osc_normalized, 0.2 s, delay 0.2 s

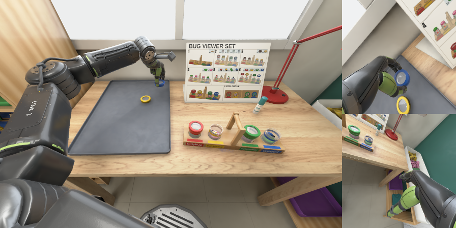R 195 -467 918, 0 0 -100, 99 -14 0, 96, tips 15 -12 123, 21 106 124, 4 106 125, -13 107 122, -28 104 102. L 641 290 842, 1 1 -100, -99 -12 -1, 48, tips 15 -15 125, 25 -78 125, 6 -78 125, -9 -40 59, -21 -39 53. Base. Head 20 45. Camera 96 27 1191, 67 24 -71, 34 -94 0

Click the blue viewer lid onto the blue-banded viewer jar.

[0.000, -0.002, -0.001, 0.000, 0.000, 0.000, -1.00, 0.000, 0.000, 0.000, 0.000, 0.000, 0.000, 0.000, 0.000, 0.000, 0.000, 0.000, 0.000, 0.000, 0.000, 0.000, -0.088, -0.349, 0.087, 0.009, -0.010, -0.156, 0.31, 0.000, 0.000, 0.000, 0.000, 0.000, 0.000, 0.006, 0.000, 0.000, -0.006, -0.004, -0.002, -0.002, -0.006, -0.005, 0.000, 0.000, 0.000, 0.000, 0.000]
